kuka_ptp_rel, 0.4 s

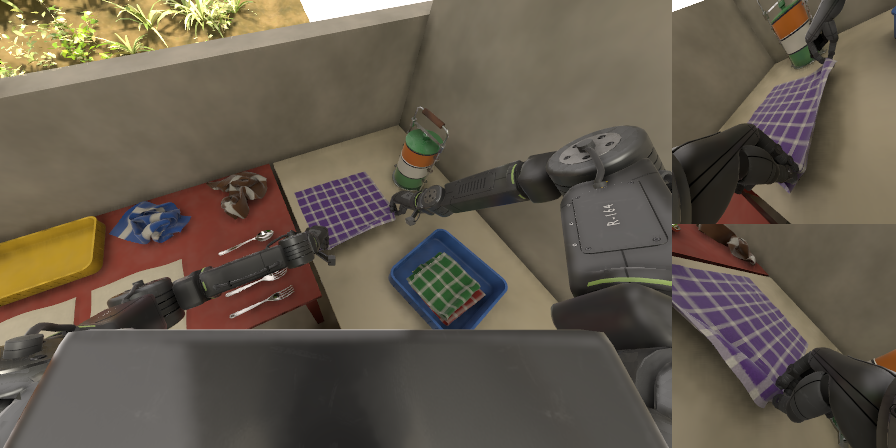R joints 87 34 -146 83 157 10 -49, 542 -207 841, 2 1 -100, 85 53 2, 0, tips 13 36 103, 20 45 105, 5 45 104, -8 36 47, -18 35 42. L joints 24 32 -68 109 4 -63 62, 413 38 846, -2 -10 -100, -97 23 -1, 0, tips 14 -35 106, 21 -41 105, 6 -39 106, -8 -36 47, -18 -35 43. Torso joints 840. Base. Head 0 60. Camera 121 0 1493, 50 0 -87, 0 -100 0

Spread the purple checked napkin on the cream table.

R: PTP_REL {A1 -0.41, A2 0.58, A3 -0.55, A4 0.53, A5 -0.47, A6 0.17, A7 0.07}
L: PTP_REL {A1 -0.33, A2 -1.59, A3 -2.20, A4 -0.75, A5 -3.17, A6 -2.18, A7 -1.55}
L: GRIP(0.4)
